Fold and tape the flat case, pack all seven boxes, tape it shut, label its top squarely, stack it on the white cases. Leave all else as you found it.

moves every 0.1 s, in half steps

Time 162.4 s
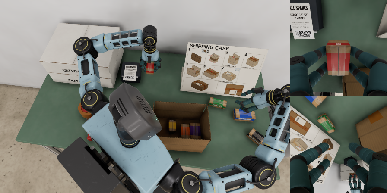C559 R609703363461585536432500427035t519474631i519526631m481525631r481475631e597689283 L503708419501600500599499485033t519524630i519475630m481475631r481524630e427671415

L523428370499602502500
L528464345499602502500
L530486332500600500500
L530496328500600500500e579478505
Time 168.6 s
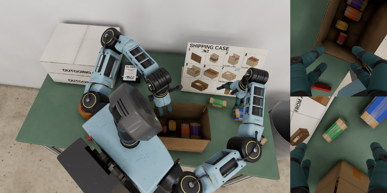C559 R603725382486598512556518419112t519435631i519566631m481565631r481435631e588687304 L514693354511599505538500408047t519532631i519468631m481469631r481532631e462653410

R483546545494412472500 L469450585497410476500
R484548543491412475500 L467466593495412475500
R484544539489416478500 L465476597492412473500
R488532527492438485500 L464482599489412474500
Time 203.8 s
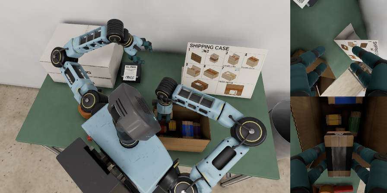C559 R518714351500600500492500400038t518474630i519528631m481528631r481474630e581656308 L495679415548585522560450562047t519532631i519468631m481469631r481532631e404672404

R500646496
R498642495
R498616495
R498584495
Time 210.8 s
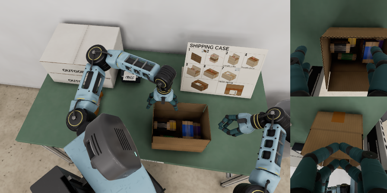C559 R585713334438576516492515401000t518495631i519508631m481508631r481495631e582681261 L516706360500600501600500492112t519566631i519434631m481434631r481566631e448663395

hold
hold
hold
hold
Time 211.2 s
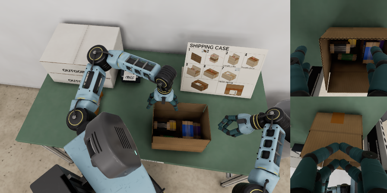C559 R585714336437576516492514401000t518495631i519508631m481508631r481495631e581681260 L517707362500600500600500492112t519566631i519434631m481434631r481566631e448663394

Rm500497498
Ri500497498
hold
Rt500502499r500503498
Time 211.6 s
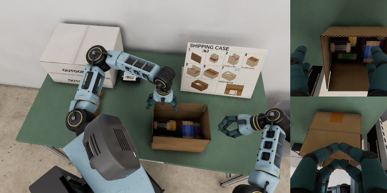C559 R585714335437576516492514401000t518495631i519508630m481508630r481495631e582681260 L516707361500600500600500492112t519566631i519434631m481434631r481566631e448663394

hold
hold
R490516497 L499520493
R483534498 L504542488500498500500
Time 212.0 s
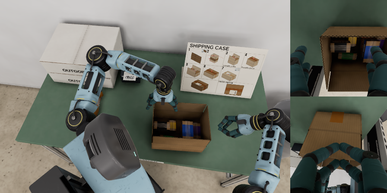C559 R584714335437576516492514401000t518495631i519508630m481508630r481495631e582681260 L516708361500600500600500492112t519566631i519434631m481434631r481566631e448663394

R474550498 L506562489
R469552499 L509566491
R464538499500498500500 L516552495
R462520500 L524530497
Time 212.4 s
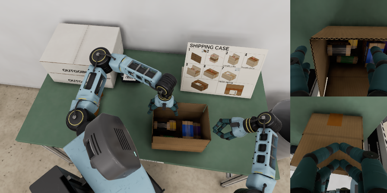C559 R580722335437576516493514401000t518495631i519508630m481508630r481495630e582685257 L518717359500600500600500493112t519566631i519434631m481434631r481566631e450667394

R459504501499500497500 L533514497
R456496502500500496500 L540506496
R452496502499502493500 L543506496
R446498503500502491500 L543510496
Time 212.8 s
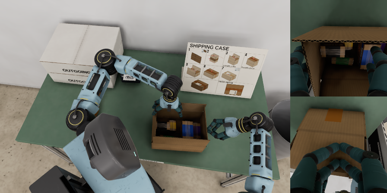C559 R574723335439578515493514401000t518495631i519508630m481508630r481495630e582685254 L524719359499600500600501493112t519566631i519432630m481433630r481566631e456668393

R437508503500502491500 L541514495m500502501
R430516504500500491500 L539516495i500503501
R433528503499502488500 L538520497i500505502m500504502
R437536503499502488500 L536524496i500506502m500505502
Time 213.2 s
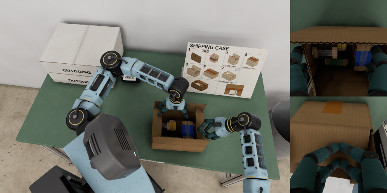C559 R564725336444581516493514401000t518495631i519508630m481508630r481495631e583686252 L531722359499600500600501493112t519566631i519430629m481430630r481566631e462669391

R447540502500502487500 L533528497i500507503m500506503
R458540503499502488500 L531532496i500507503m500507503
R470532502498500490500 L527534496i500508503
R477528501499500493500t500502499 L522536498m500507502
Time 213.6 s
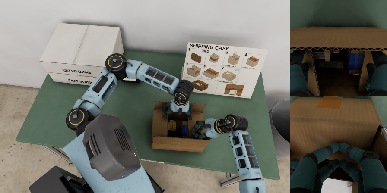C559 R558731336450585516493514401000t518494631i519507629m481508630r481495631e583687251 L536727358499600500600501493112t519566631i519432630m481432631r481566631e466671389

L517538498
Rt500502499 L514540499i500507503
R496504498i500499500 L512538499i500507502
R500492500t500502499 L507534499m500505502
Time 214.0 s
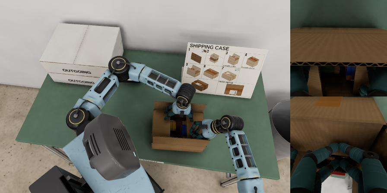C559 R556733337452586516493514401000t518494631i519506629m481508630r481495631e583687251 L539733358499600500600501493112t519566631i519434631m481434631r481566631e469674388

R506446501
R512396502497500501500t500502499 L501512498i500505502
R511360492496500500500
R500352478491500500500 Li500503502
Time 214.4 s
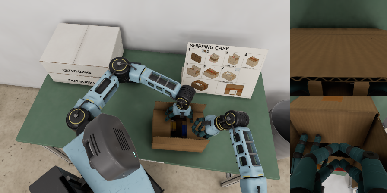C559 R557720337452586515493513401000t518494630i519508630m481508630r481495631e583683252 L539735358500600500600500493112t519566631i519436632m481435632r481565631e469675388

R470386441489500499500e503450472 Li500503501m500503501r500501500
R439428405487500500500e505466439 Li500502501
R418464377487500500500e504480416 Lm500502501
R409492368487500500500 Lt500500499
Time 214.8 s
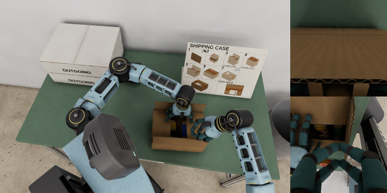C559 R550705324453588511492508401000t518494630i519508630m481508630r481495631e584676245 L539735358500600500600500493112t519566631i519436632m481436632r481566632e469675388

R415532383487498500500i500497499 Li500501500m500501500r500501499
R426564409487498500500
R451570456t500502499 Lt500501500m500501500r500502499
R474552498 Li500501500
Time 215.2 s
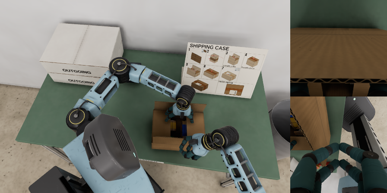C559 R538712309454589505493502400000t518494630i519508630m481508630r481495631e583678234 L539735358500600500600500493112t519566631i519435631m481435631r481566631e469675388

R491528529495500502500
R498508546495500502500 Lm500501500
R501500555493500501500
R502500560491500500500 Li500501501
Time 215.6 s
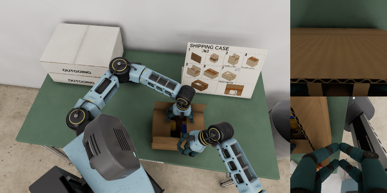C559 R537716315453588502493498400000t518495630i519508630m481508630r481495631e584679241 L539735358500600500600500493112t519566631i519435631m481435631r481567631e469675388

R501506562489500499500 Li500500501m500501501
R502512560488500501500
R503518558491500504500 Lm500500501
R503522554495502509500 Lr500499500
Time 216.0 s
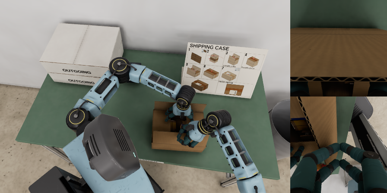C559 R538717324452588496493492401000t518496630i519509630m481508630r481495631e583679253 L539735358500600500600500493112t519566631i519434632m481434631r481567631e469675388

R504528548501502512500
R504534540506502514500 Lt499500500i500500499
R506540532514500516500i500497499
R506546523522502518500
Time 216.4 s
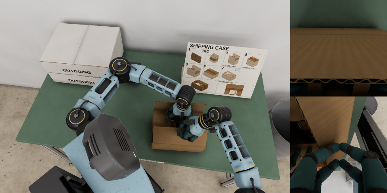C559 R539721331446584498493493400000t518496630i519509630m481508630r481495631e582683258 L539735358500600500600500493112t518566631i519434631m481434632r481566631e469675388

R506550514528500519500 Lr500500501
R503552506534500518500t500503498i500490495m500490496r500510495 L498494499m500501500
R501548498532500512500t501512492i500476485m500476486r500524484 L498458499
R498542495528500506500t501520485i500465472m500466473r500535471 L498412499t501500500
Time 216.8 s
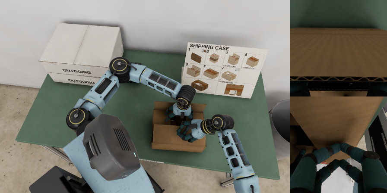C559 R540728334438578511493509401000t518497628i519508630m481507630r481496630e582690252 L539734358500600500600500493112t518566631i519434631m481435632r481566631e469674388

R497532492520500501500m500466473r500534471 L497370501m500500499
R498524495t500521486 L498352508m500499499e497432489
Rt500495503i500504503m500502502r500498501 L500368543
R499512497t500496503m500501502r500498502 L503400585m500499500
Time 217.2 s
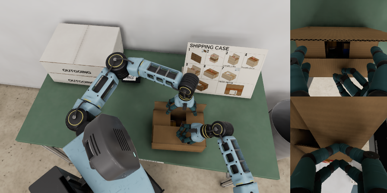C559 R539732333438576518493517402000t518496628i519506628m481506629r481496630e582692248 L540713360501600500600499493112t519566631i519434631m481434631r481566632e468665387

Rt500497503 L505454620
Rt500501501i500503503m500497501 L506504630
Rt500503500i500502503m500497500r500502500 L502556598
L500588552
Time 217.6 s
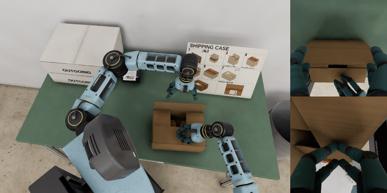C559 R539732333438576518493517402000t518492632i519505629m481507632r481493632e582692247 L541710378500600499600500493112t519566631i519434631m481434631r481566632e465665388

Ri500501502 L497576501
Ri500500502m500497499 L496542469
Rt500509496i500494497m500487494r500513493 L495514450
Rt500519489i500480487m500473483r500528482 L494506443
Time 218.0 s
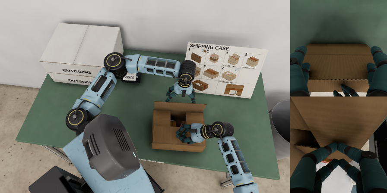C559 R540732333438576518493517402000t518492632i519504629m481506631r481494632e582692247 L540719376500600500600500493112t519566631i519434631m481434631r481566632e465669389

Rt500527482i500469476m500462470r500539469 L494508443
Rt500527482i500468475m500462469r500538469 L496514444
Ri500468476m500463470 L495520445r500500499
L497526446r500499499
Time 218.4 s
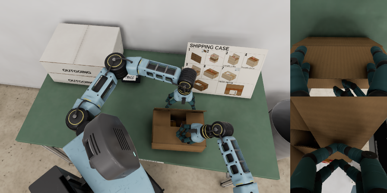C559 R539732333438576518493517402000t518494630i519503628m481505631r481496631e582692247 L540720368500600500600500493112t519566631i519434631m481434631r481566631e466669388

L497534451
L497538455
L495542461
L497546467
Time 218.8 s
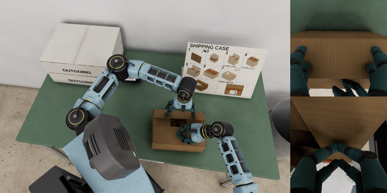C559 R539732333438576518493517402000t518494630i519503628m481505631r481496631e582692247 L539726361500600500600500493112t519566631i519434631m481433631r481566630e468671388

L495550475m500502500
L497550480m500502501
L498538487r500500501
Lr500499501
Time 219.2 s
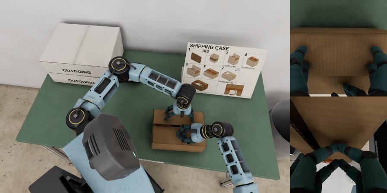C559 R539732333438576518493517402000t518494630i519503628m481505631r481496631e582692247 L539733358500600500600500493112t519566631i519434631m481433631r481567630e469674388

Lm500502501
Lr500499501
hold
Lm500503501
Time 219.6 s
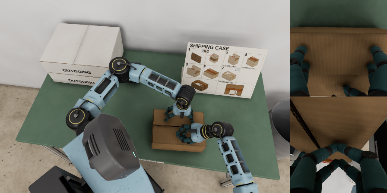C559 R539732333438576518493517402000t518494630i519503628m481505631r481496631e582692247 L539734357500600500600500493112t519566631i519434631m481433631r481567631e469675388

R498504499t501523485i500471479m500466473r500534473
R499502497t501513493i500484491m500479487r500521487 L500500500r500498501
R498488495t501493499i500508501m500505498r500494498 L500488504
R496466486t500483501i500519503m500517500r500482500 L501468512
R494446472 L500450525
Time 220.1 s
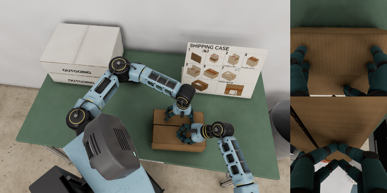C559 R539730333438576518493517402002t518489629i519508628m481509630r481491630e583691247 L539732358500600500600500493112t519566631i519434631m481434631r481566631e469674388

R492438455t500486502i500515503m500514501e505472460 L501440541m500503501
R492428451t500491501e505464455 L501430546
R492414455 L500416538r500499500
R494398469t500499500i500501500 L499410524m500501500
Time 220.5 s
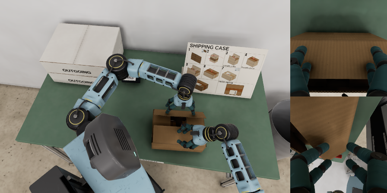C559 R539719326438576518493518402031t518475631i519522631m481522631r481478631e583686241 L540721364500600500600500493112t519566631i519434631m481436632r481565632e467670388

R494386481t500502500 L498408512m500499499r500501499
R496400491 L497426505m500498499
R496434495t500502500 L499454502e502474492
hold
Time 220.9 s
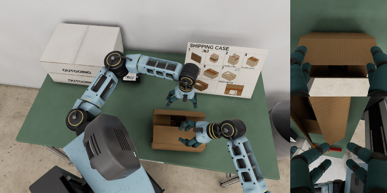C559 R538704324438576518493518402030t518477631i519523631m481523631r481477631e584681241 L540709366500600500600500493112t519566631i519434631m481435631r481566631e467664387

Lm500499500
hold
L496498498
hold
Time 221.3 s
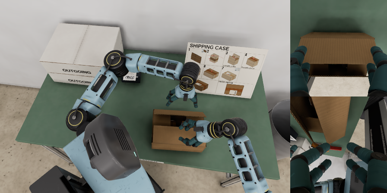C559 R538702324438576518493517402029t518477631i519523631m481523631r481477631e584680241 L540708366500600500600500493112t519566631i519434631m481434631r481566631e467663387

B495504502
B486511505
B477518508
B468525511
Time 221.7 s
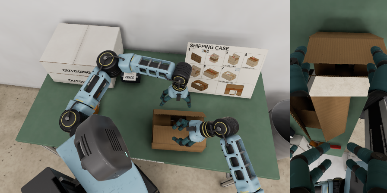C559 R529702324437576517495517402029t518477631i519523631m481523631r481477631e577680242 L529708366500600500600500495112t519566631i519434631m481434631r481566631e458663386

B461531514
B456535516
B452538517
B450539518
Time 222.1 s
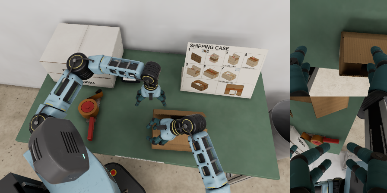C559 R500702325437576514500517402029t518477631i519523631m481523631r481477631e554680245 L499708367500600500600500500112t519566631i519434631m481434631r481566631e428663384

B451538518
B453537517
B457534515
B463529513
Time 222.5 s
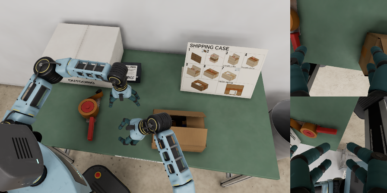C559 R471702324436576510505517402029t518477631i519523631m481523631r481477631e529680247 L468708366500600500600500505112t519566631i519434631m481434631r481566631e397663379

B471523510
B480516507
R505500498 B489508504
hold
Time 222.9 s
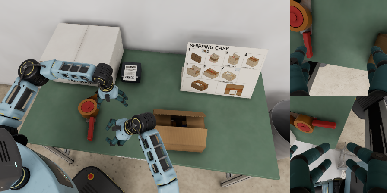C559 R461702324436576509507517402029t518477631i519523631m481523631r481477631e518680248 L457708366500600500600500507112t519566631i519434631m481434631r481566631e382663376

hold
hold
hold
hold
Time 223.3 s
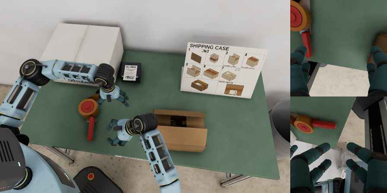C559 R462702324436576509506517402029t518477631i519523631m481523631r481477631e518680248 L458708365500600500600500507112t519566631i519434631m481434631r481566631e382663376

hold
hold
hold
R488448505492520494500t500490500i500510500m500510500r500490500
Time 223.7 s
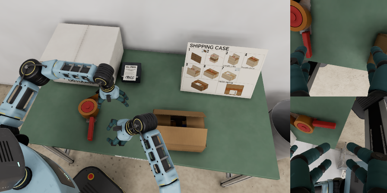C559 R462702324436576509506517402030t518477631i519523631m481523631r481477631e518680248 L458708366500600500600500507112t519566631i519434631m481434631r481566631e382663376

R474400516481542488500
R440386541477558483500
R407408564475566482500m500504500
R383444585479568484500
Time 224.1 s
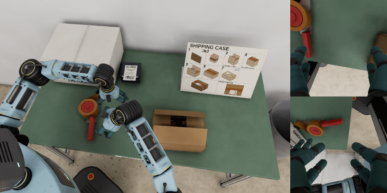C559 R453686331447583517477505403048t518467631i519532631m481532631r481468631e516669256 L458708365500600500600500507112t519566631i519434631m481434631r481566631e382663376

R368472595480570487500
R363492602483572489500e417414614
R364506600487572491500e402416609
R375538592491574491500e400432594
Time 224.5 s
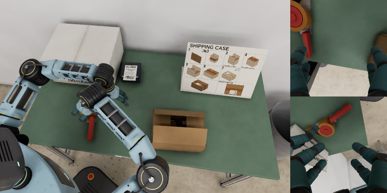C559 R432685348462589525441498419049t518467631i519532631m481532631r481468631e503655275 L457708366500600500600500507112t519566631i519434631m481434631r481566631e382663376

R392576576493574492500
R426616551497576494500
R458644528498576495500
R482662509502574496500
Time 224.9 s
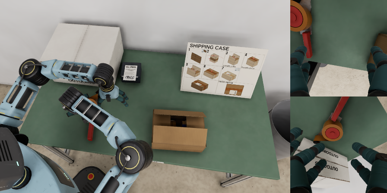C559 R420703357479591535413499451049t518467631i519532631m481532631r481468631e490649287 L457708366500600500600500507112t519566631i519434631m481434631r481566631e382663376

R494668499504574497500
R497672494506574501500
R497662492506570501500
R499618493506550501500
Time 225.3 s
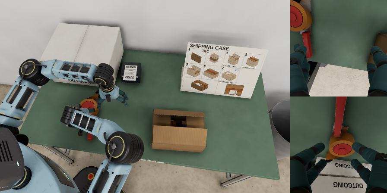C559 R420730357495591542401500489049t518467631i519532631m481532631r481468631e482650293 L457708366500600500600500507112t519566631i519434631m481434631r481566631e382663376

R498566495
hold
hold
hold
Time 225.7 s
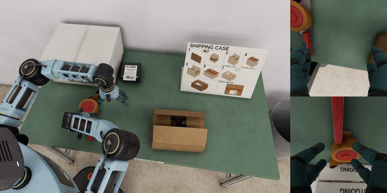C559 R420736357499590544400500497049t518467631i519532631m481532631r481468631e479652296 L457708366500600500600500507112t519566631i519434631m481434631r481566631e382663376

hold
R500540509
R500578521
R500592521e495578531
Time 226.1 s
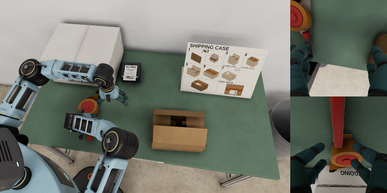C559 R420743359499590543400500497049t518467631i519532631m481532631r481468631e478655298 L457708366500600500600500507112t519566631i519434631m481434631r481566631e382663376

R501584514e506582523
R499572506502498501500e511584517
R499562502e515578510
R501544498e511556506
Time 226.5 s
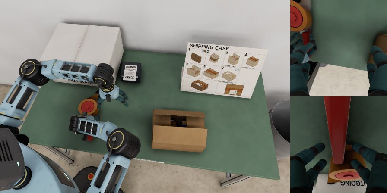C559 R420754360498590543400500496049t518467631i519532631m481532631r481468631e479668301 L457708366500600500600500507112t519566631i519434631m481434631r481566631e382663376

Re505532503
hold
hold
hold
Rt500505500i500495500m500495500r500505500
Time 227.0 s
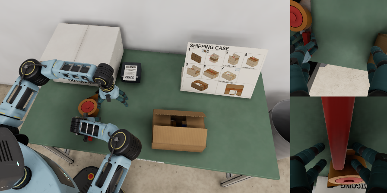C559 R420756360498590544400500496049t518467631i519532631m481532631r481468631e479672302 L457708366500600500600500507112t519566631i519434631m481434631r481566631e382663376

hold
Rt500505500i500495500m500495500
Rt500505500i500495500m500495500r500505500
Rt500505500i500495500m500495500r500505500
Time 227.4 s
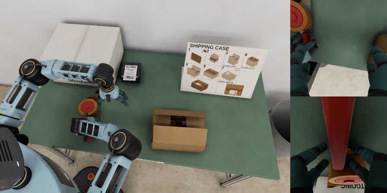C559 R420757360498590544400500496038t518473631i519527631m481527631r481472631e479672302 L457708366500600500600500507112t519566631i519434631m481434631r481566631e382663376

Rt500505500i500495500m500495500r500505500
Rt500505500i500495500m500495500r500505500
Rt500505500i500495500m500495500r500505500
Rt500506500i500495500m500495500r500505500
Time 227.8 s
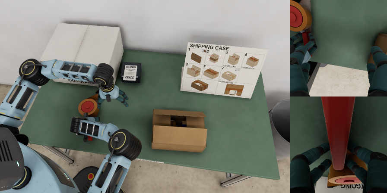C559 R420756360498590544400500496026t518479631i519521631m481522631r481478631e479672302 L457708366500600500600500507112t519566631i519434631m481434631r481566631e382663376

Rt500505500i500495500m500495500r500505500
Rt500506500i500495500m500495500r500505500
Rt500501500i500495500m500495500r500505500
Rt500506498i500493498m500493498r500507498
Rt500516493i500477490m500478490r500522490
Rt500526486i500464478m500465479r500535479
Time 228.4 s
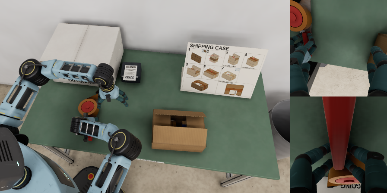C559 R420757360498590544400500496016t518485631i519517631m481516631r481484631e479672302 L457708366500600500600500507112t519566631i519434631m481434631r481566631e382663376

Rt500528484i500461474m500461475r500538475
Rm500462475
Rt500526486
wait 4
R502498496
hold
hold
hold
